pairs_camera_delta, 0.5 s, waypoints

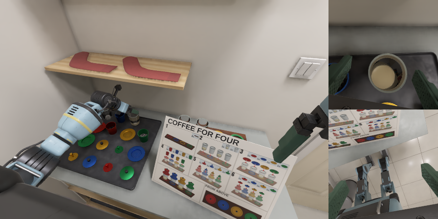R 255 92 213, 0 76 64, 92 25 -30, 110. L -199 -1 775, 34 21 92, 86 34 -39, 92. Base. Head 15 40. Camera 621, 0 -77 -64

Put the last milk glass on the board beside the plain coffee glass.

R: position x=+0 y=+0 z=+0 | L: position x=+7 y=-2 z=+9 rotation rx=+0.2 ry=-0.4 rz=-0.3 | base forward=+0 left=+0 turn_left=+0.0 | head pan=-0.2 tilt=+0.0
